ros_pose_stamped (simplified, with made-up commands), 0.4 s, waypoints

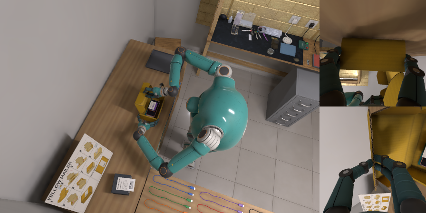R 509 -15 222, 85 1 -52, -52 1 -85, 0, tips 0 -6 143, 12 7 146, -12 8 146. L 446 90 42, 1 -84 -54, 100 1 0, 126, tips 0 79 143, 12 -76 145, -12 -77 144. Base. Camera 199 719 1510, 12 -46 -88, -95 -32 4
right_pose: {position: {x: 0.5088, y: -0.0153, z: 0.2222}, orientation: {x: -0.615, y: 0.618, z: -0.339, w: 0.353}}
right_gripper: {position: 0.0000}
right_thumb: {thumb_x: 0.0000, thumb_y: -0.0057, thumb_z: 0.1429}
right_index: {index_x: 0.0115, index_y: 0.0073, index_z: 0.1456}
right_middle: {middle_x: -0.0115, middle_y: 0.0078, middle_z: 0.1459}
left_pose: {position: {x: 0.4459, y: 0.0900, z: 0.0417}, orientation: {x: 0.618, y: 0.622, z: -0.339, w: 0.341}}
left_gripper: {position: 0.1261}
left_thumb: {thumb_x: 0.0000, thumb_y: 0.0787, thumb_z: 0.1430}
left_index: {index_x: 0.0115, index_y: -0.0757, index_z: 0.1449}
left_middle: {middle_x: -0.0115, middle_y: -0.0774, middle_z: 0.1439}
base: {forward: 0.0000, left: 0.0000, turn_left: 0.000}

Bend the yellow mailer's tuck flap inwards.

right_pose: {position: {x: 0.5498, y: -0.0148, z: 0.1791}, orientation: {x: -0.601, y: 0.602, z: -0.364, w: 0.378}}
right_thumb: {thumb_x: 0.0000, thumb_y: 0.0198, thumb_z: 0.1263}
right_index: {index_x: 0.0115, index_y: -0.0142, index_z: 0.1338}
right_middle: {middle_x: -0.0115, middle_y: -0.0149, middle_z: 0.1340}
left_pose: {position: {x: 0.4458, y: 0.0887, z: 0.0409}, orientation: {x: 0.618, y: 0.622, z: -0.338, w: 0.341}}
left_gripper: {position: 0.1227}
left_thumb: {thumb_x: 0.0000, thumb_y: 0.0544, thumb_z: 0.1500}
left_index: {index_x: 0.0115, index_y: -0.0578, index_z: 0.1499}
left_middle: {middle_x: -0.0115, middle_y: -0.0592, middle_z: 0.1499}
base: {forward: -0.0001, left: 0.0001, turn_left: 0.000}
